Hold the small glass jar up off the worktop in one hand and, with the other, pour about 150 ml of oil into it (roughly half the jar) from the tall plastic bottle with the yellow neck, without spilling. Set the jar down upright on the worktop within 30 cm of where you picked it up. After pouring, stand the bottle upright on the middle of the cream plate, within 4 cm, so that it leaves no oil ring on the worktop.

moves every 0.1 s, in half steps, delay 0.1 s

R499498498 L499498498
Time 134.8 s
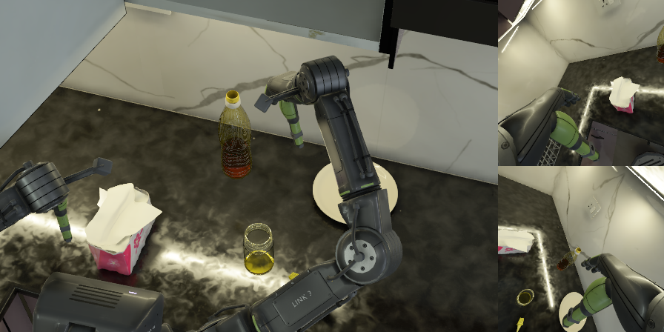C550 R501784516500600501454499589096t515488623i521606624m504606625r487607622l472604602e533777435 L398794471499600499545500411096t515512623i521394624m504394625r487393622l472396602e346764409

R494506499501502502500 L503506500503500497500
R488518502504508505500 L510520502505498493500
R483532504508514509500 L519534505508496488500
R479544506508516514500 L529542507512496486500
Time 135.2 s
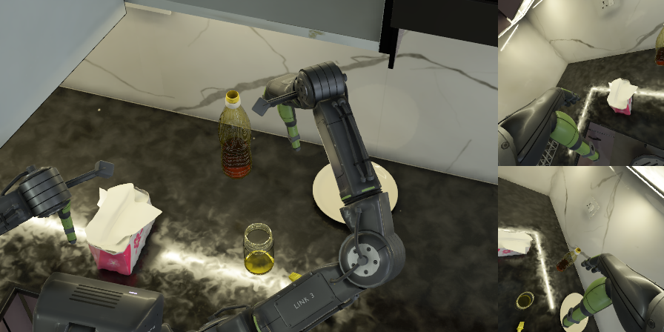C550 R499788517496600504460495591096t515488623i521606624m504606625r487607622l472604602e535779434 L401798472504600503547501412096t515512623i521394624m504394625r487393622l472396602e345765410

R478554510511520517500 L542550507515498483500
R477560513513524520500 L552560510518500481500
R477564516513524523500e526536474 L557564510518500478500
R478564518510522525500 L560562508518502478500
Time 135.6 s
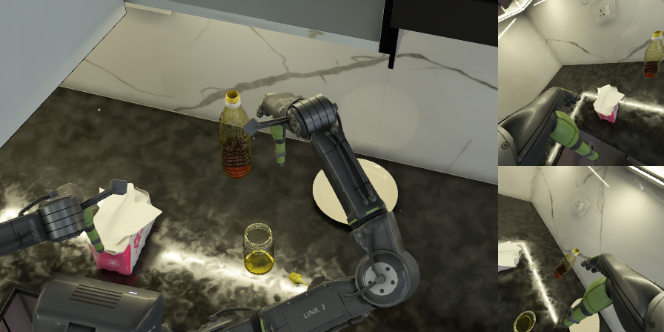C550 R494801520483597515477482596096t515488623i521606624m504606625r487607622l472604602e542788429 L413811475518597515548505412096t515512623i521394624m504394625r487393622l472396602e345768414

R479564519509522527500 L563560508517504476500e517512527
R484562521510522528500 L564558510517506476500e519514531
R488562523510520528500 L564560513516508475500e522520536
R490560526508518529500 L564560515516510475500
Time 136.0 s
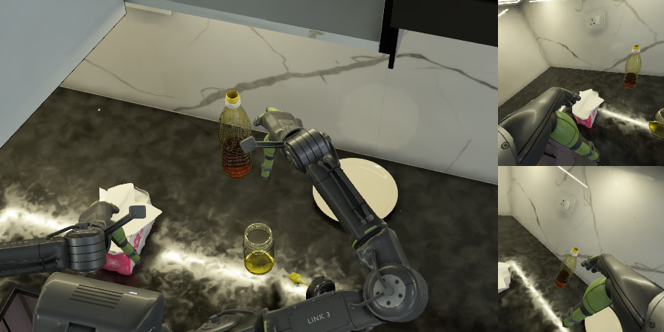C550 R490815526466591525497472596096t515488623i521606624m504606625r487607622l472604602e544792425 L428824477536590525545508411096t515512623i521394624m504394625r487393622l472396602e349771421

R490558529507516531500 L561558518514510473500
R494558531505516532500 L558556518513512472500
R497556531506514533500 L553556521511512473500e511568558
R498554532505512535500 L550556524510512474500e501598568
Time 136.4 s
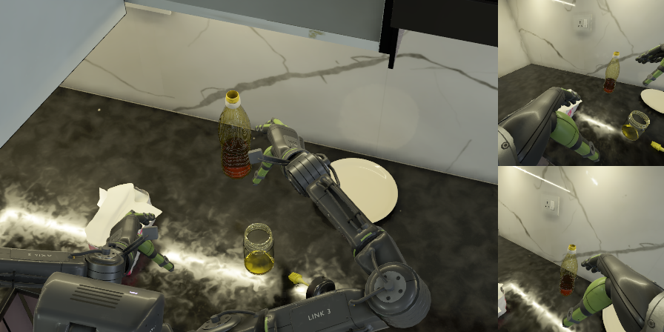C550 R488828533448579534515469594096t515488623i521606624m504606625r487607622l472604602e545793426 L442837481555578529538508408096t515512623i521394624m504394625r487393622l472396602e352782432

R500552536502510534500 L545550528509514472500e491622566
R503552539502508534500 L541548529509514472500e488636556
R504550537503506536500 L538550528507516474500e488646543
R507546538503504536500 L537548530506516472500e491646528
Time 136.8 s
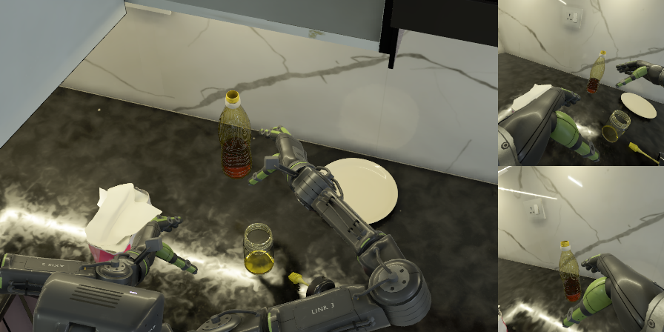C550 R489839541431562539528473592096t515488623i521606624m504606625r487607622l472604602e549806433 L453848487573564525529506404096t515512623i521394624m504394625r487393622l472396602e350811444

R509544539502502534500 L531546532506516472500
R510544541499500534500 L525548531504516473500e499646498
R511540542499500534500 L522544534501516473500e502636490
R515542544499500534500 L519548536501516473500
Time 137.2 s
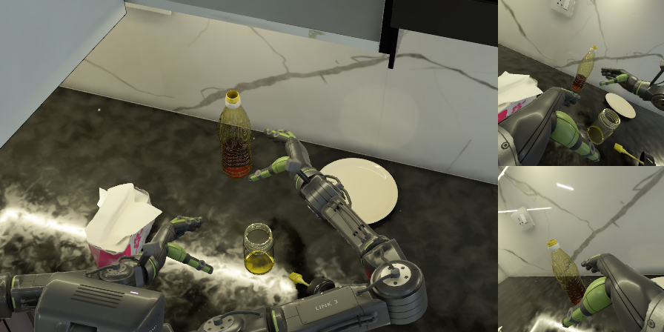C550 R490848551417541539534481592096t515488623i521606624m504606625r487607622l472604602e548814442 L461857494587547517517503402096t515512623i521394624m504394625r487393622l472396602e349840445

R515540544499496534500 L517544537501516473500
R514536543499494534500 L516540533500516474500
R513532538497494531500 L511534530499514480500
R511524532497494525500 L507528525499512483500
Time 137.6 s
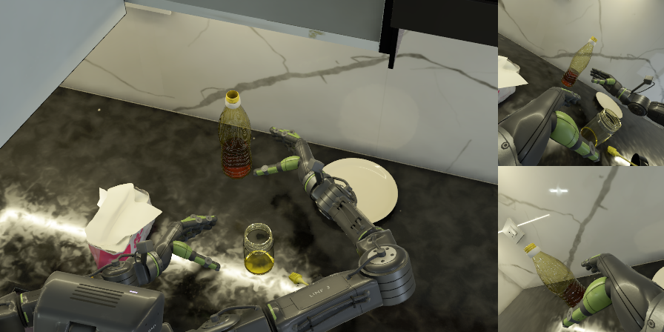C550 R493856561408520534533492594096t515488623i521606624m504606625r487607622l472604602e545821454 L465865501595530506506501400096t515512623i521394624m504394625r487393622l472396602e351853442

R507518525498496520500 L504518517499508486500
R504510517498498514500 L502512512500506490500
R502504509499498508500 L502506506501504494500
hold
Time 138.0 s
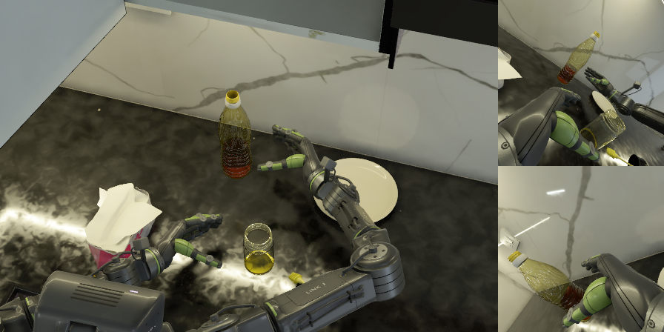C550 R495859565405509531531497595096t515488623i521606624m504606625r487607622l472604602e543828459 L466869505597523500500500400096t515512623i521394624m504394625r487393622l472396602e354857441

hold
hold
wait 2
R498494494 L497494497
hold
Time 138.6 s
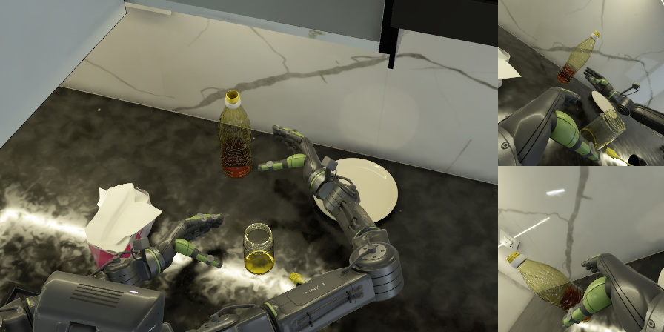C550 R495859565405509531531497595096t515488623i521606624m504606625r487607622l472604602e543828459 L466869505597523500500500400096t515512623i521394624m504394625r487393622l472396602e354857441

hold
hold
R481502502 L513504494
R463506509 L531510491
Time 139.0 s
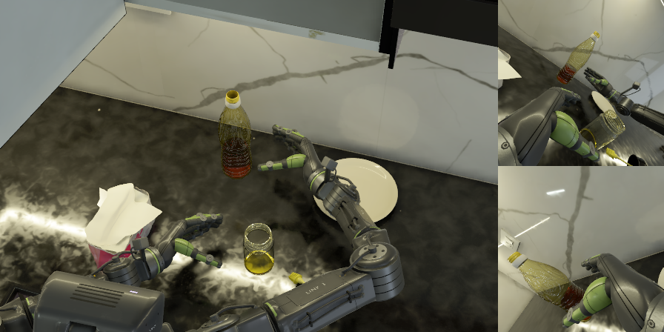C550 R495859565406510531531497595096t515488623i521606624m504606625r487607622l472604602e542828459 L466868505597523500500500400096t515512623i521394624m504394625r487393622l472396602e355858441

R446506515 L545512489
R437506517 L554512490
R430504518 L559510491
R433502518 L559504494e558506505
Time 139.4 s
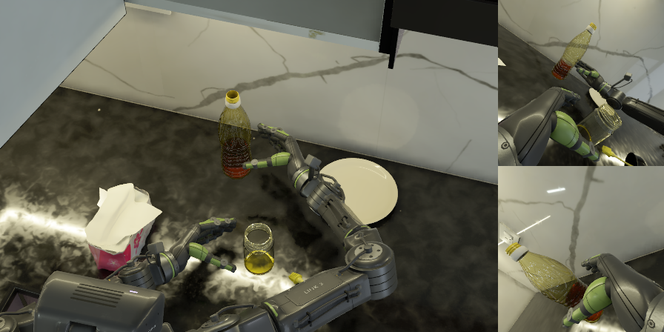C550 R483861569405509531531497595096t515488623i521606624m504606625r487607622l472604602e539834464 L477871503597523500500500400096t515512623i521394624m504394625r487393622l472396602e365862441

R440498515 L550500495
R449498513t500505501i500495501m500495500r500495500l500497502 L540500496t500496501i500505501m500505500r500505500l500503502
R459496510 L532498498
R471498505i500494501m500495500r500495500l500497502 L525498496i500507501m500505500r500505500l500503502
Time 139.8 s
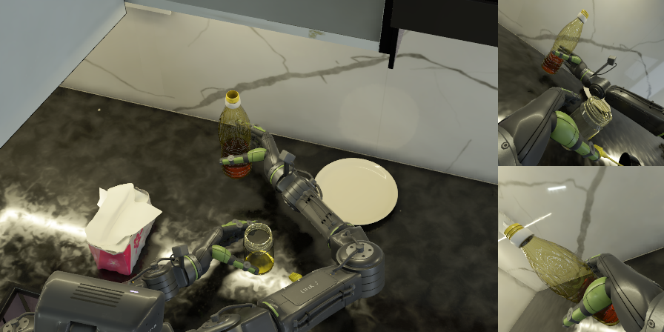C550 R470861573405509531531497595096t515491624i521603625m504604625r488604622l472603603e535840468 L487872502597522500500500400096t515510624i521397625m504396625r488396622l472397603e374863442

R483496501502500499500t500503501i500499500m500499500r500496500l500497502 L513498497t500495500m500505500r500505500l500504502
Rt500509502i500496501m500499500r500494500l500495502 Lt500493501m500501500
Rt500516502i500493501m500497500 Lt500497500m500503500
Rt500515502i500492502 Lt500493501i500504500m500502500r500506500l500505502
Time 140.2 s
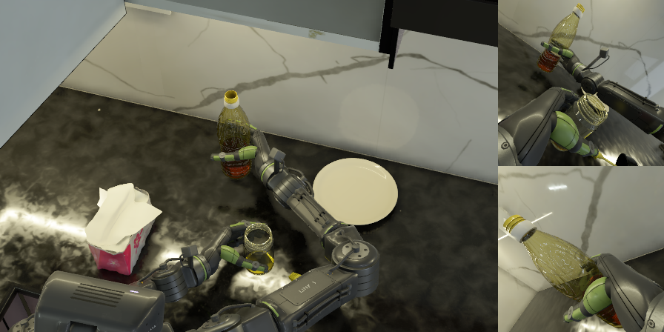C550 R468861574406510531531496595088t515497625i521599626m504601625r488597622l472597606e534841469 L490872503597522500500500400087t515503625i521403626m504401625r488402622l472402605e376863442

Rt500519501i500489502m500495501 Lt500496500m500505500r500505500l500501500
Rt500516500i500489501 Lt500496500i500504500m500505500r500505500
Rt501516499i499487500m500495500r500498500l500499501 Lt500498500i500503500m500505500r500505500l501508503
Rt501514499i499488500m500496500r500497500l501498501 Lt500497500i500503500m500505500r500505500l501514503
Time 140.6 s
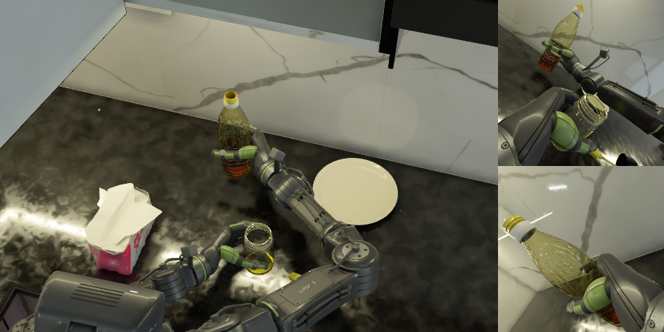C550 R468861574405509531531496595068t515510626i521591627m504596626r488596622l472596606e534841469 L490872502597522500500500400077t515499625i521407626m504406625r488407622l472403606e376863442

Rt501513498i500490499m500494499r500495500l501496502 Lt500497500i500504500m500505500r500505500
Rt500514497i500489499m500493499r500493500l500501500 Lm500505500r500505500
Rt500516497i500487499m500491499r500492500l500492503 Lt500497500i500504500m500505500r500505500l500505500
Rt500519496i500486498m500489499r500489500l500498501 Lt500497500i500504500m500505500r500505500l500506500
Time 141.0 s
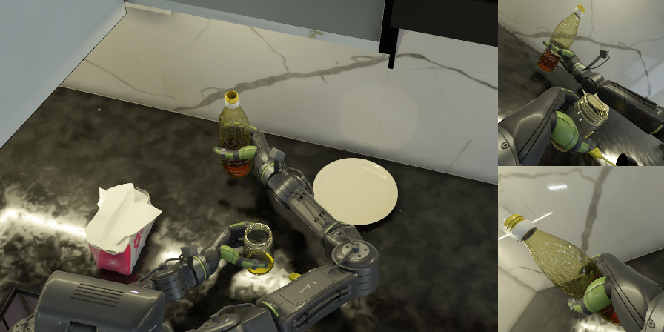C550 R468861574405510531531496595053t516517625i521582625m504588625r488589622l472596606e534841469 L490872503597522500500500400069t515496625i521411626m504412625r488414622l473417609e376863442

Rm500491499r500490500l501497501 Lm500505500r500505500
Rt499519496l501497501 Lt500502500i500504500m500505500r500505500l500499500
Li500504500m500505500r500505500
Rt499515497l500493502 Li500504500m500505500r500499500
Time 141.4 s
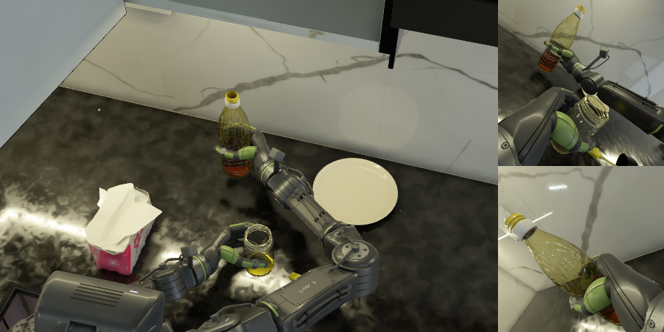C550 R468861574405510531531496595042t516521623i521577624m504578624r488578622l472593608e534841469 L490872502597522500500500400064t515496625i521416626m504418625r488419622l473420609e376863442

Lt500501500i500504500m500505500r500499500
Li500504500m500501500
Li500505500
Lt500501500i500505500m500499500
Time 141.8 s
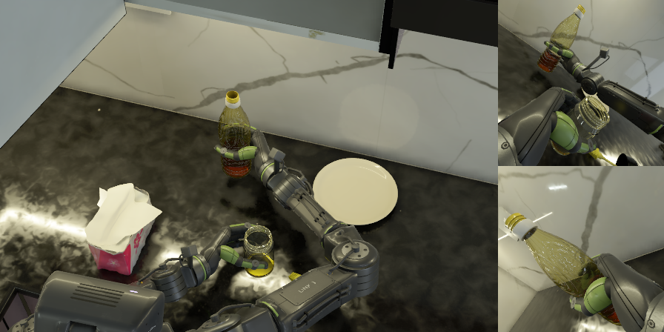C550 R468861574405510531531496595042t516521623i521577624m504578624r488578622l472589609e534841469 L490872503597522500500500400062t515498625i521421626m504421626r488418622l473419609e376863442

Li500506500
Lt500491500i500504499m500503499r500501500l500501500
Rt498514498l500498501 Lt501480500i500507499m500505499r500502500
Lt501472499i500511498m500507499r500503500l500502500
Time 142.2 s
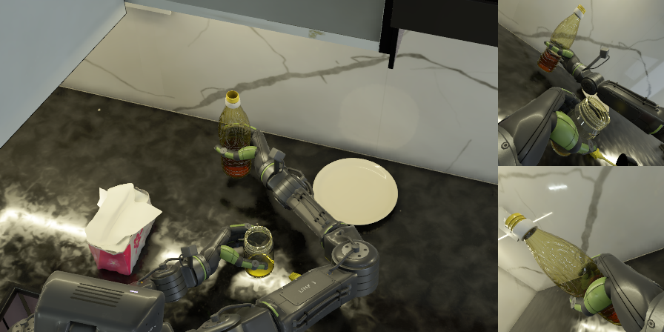C550 R468861574405509531531496595042t516521623i521577624m504578624r488578622l472590609e534841469 L490872503597522500500500400060t515498625i521424626m504421625r488419622l473420609e376863442

Lt501475499i500513498m500507499r500503500
Rl501497501 Lt501476498i500516497m500510498r500504500l500502500
hold
Rt497515497i501493500l501498501 Li499516497l500502500
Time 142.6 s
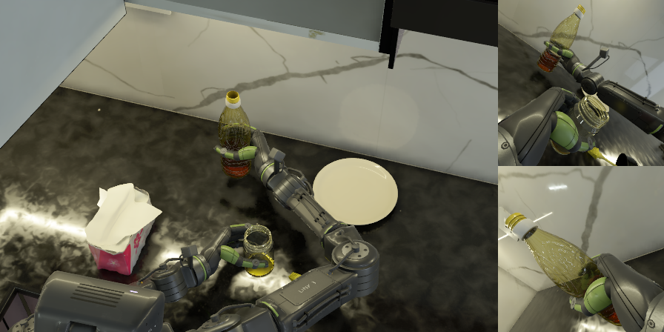C550 R468861574405510531531496595043t516520623i521577624m504578624r488578622l472593608e534841469 L490872502597523500500500400057t516494625i521423626m504421625r488420622l473422609e376863442

R499494496l501500500 L497496497t500476498
R502478493502500499500 L486486498
R507460489503500495500 L470474498
R514448479510498487500t499514498l501500500 L458460498
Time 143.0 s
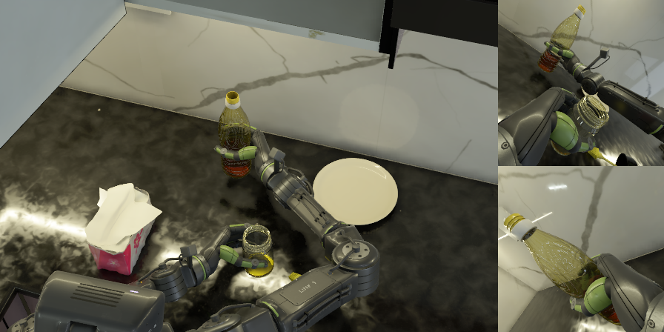C550 R468859574406510531531496595043t515520623i521577625m504578624r488578622l472595607e535839468 L488871503597523501501500400057t516494625i521424626m504422625r487421622l473423609e373861442

R522452467516498479500 L449454497
R531464459521498475500 L448454499502498499500
R535476454521496472500i500493500l500499500 L453460499502496499500e460472504
R536486453523496471500 L464470503502496499500
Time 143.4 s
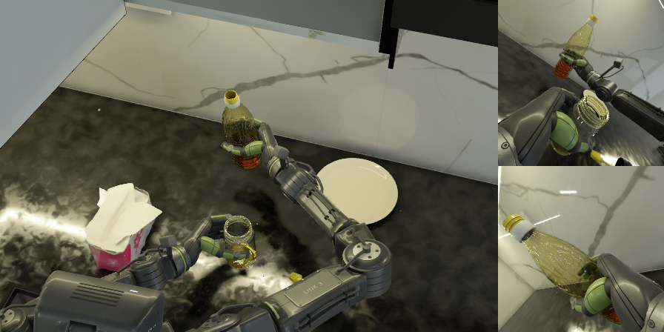C550 R474852568408521532528479594043t514520623i521577625m504578624r488578622l473597606e541830461 L477862503597522502502500400057t515494625i521424626m504422625r487421622l473423609e362856444

R537492450523496471500 L474480503503496500500
R535498448523496471500 L486490501
R536498446523496471500l500499501e517462461
R536502443523496471500
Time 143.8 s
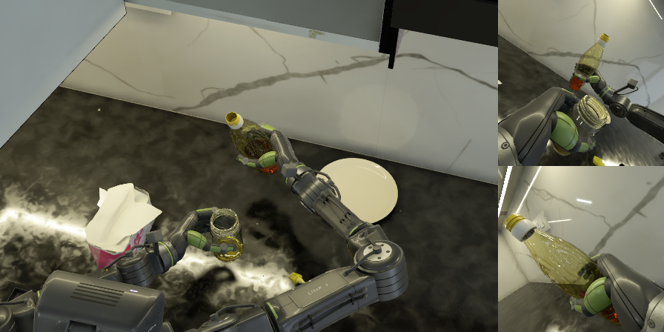C550 R482852558413535535519459589043t515520623i521577625m504578624r488578622l472595607e545820453 L473859504597522504504502400057t515494625i521424626m504422625r487421622l473423609e359854444

R536500440523496471500
R537502437522498470500t501515498l500502499 L499496496
R535500436523498471500
R534498440523496471500l499503499 L497496497500498500500
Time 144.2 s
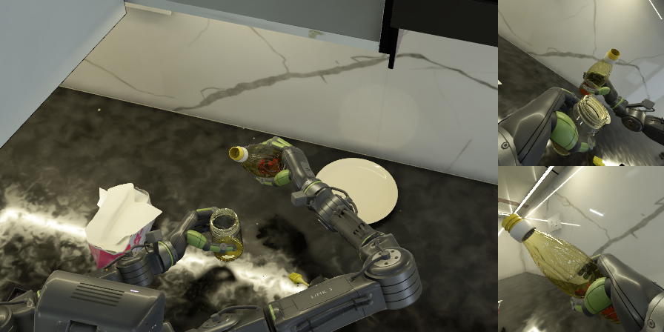C550 R491853545421547540506441581043t514520623i521578625m504578624r488578622l472596606e548811443 L473859504597522504504502400057t515494625i521424626m504422625r487421622l473423609e359854444

R530496445522496470500t502516497i500491499r500499500l500502499
R526490453522496470500
R524484460523498471500
R520480471523498471500t501515498l500499501
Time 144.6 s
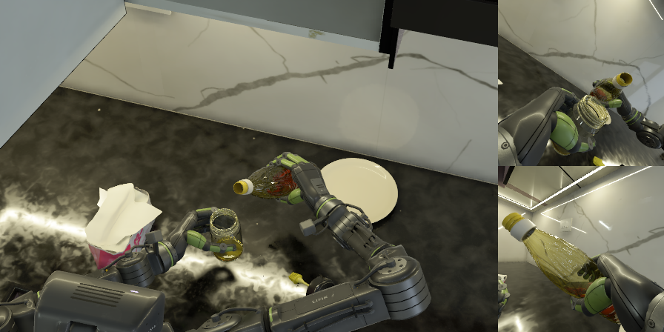C550 R498853535432556548491429570042t515521623i522577625m504578624r488578622l473598606e548804434 L473859504597522505505502400057t515494625i521424626m504422625r487421622l473423609e359855443

R516478482521498472500
R511476488518498475500r500497499
R506476495516498479500
R504480499513500484500 Lt499476498i500515497r501504499l500502500
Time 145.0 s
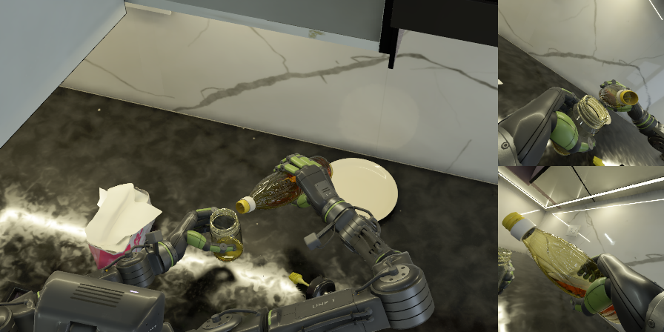C550 R502849531443560556476422558042t515521623i522577625m504578624r488577621l472597606e548801429 L473859504597522505505502400057t515494625i521424626m504422625r487421622l473423609e359855443

R503486500508500491500i499493500l500501499
R500492497503500495500
R500494497l500492503
Ri500491499l500489504
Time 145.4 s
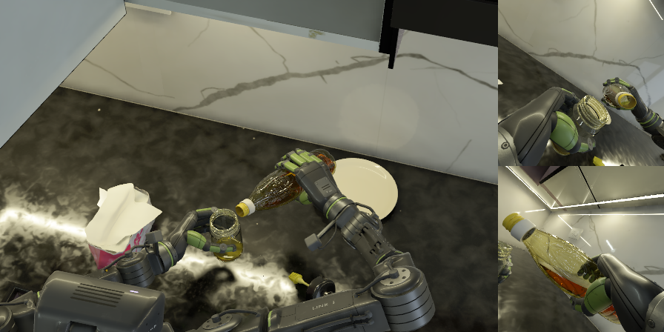C550 R503848532446560559471421554043t515521623i521578625m504578624r488577621l472597606e548801428 L473859504597522505505502400057t515495624i521424625m504422625r488421622l473423609e359855443

hold
R496496498502500499500l500497501
R487490506507500492500
R476486512512500486500
